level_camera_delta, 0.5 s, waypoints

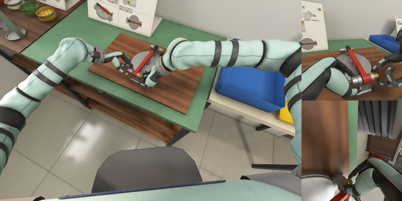R -24 436 317, -50 61 62, -42 45 -79, 8, tips 12 25 105, 13 56 105, 5 36 63. L -84 435 351, 62 68 -39, -46 -9 -88, 9, tips 14 -24 104, 13 -56 105, 6 -36 60. Base. Head -5 54. Camera 503, 1 90 43, 100 -2 0

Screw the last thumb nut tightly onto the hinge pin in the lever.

R500500500486500507492t503531485i506468485m500500495 L500500500500500500491t502475491i505528488m500499496 B500500500 E500499
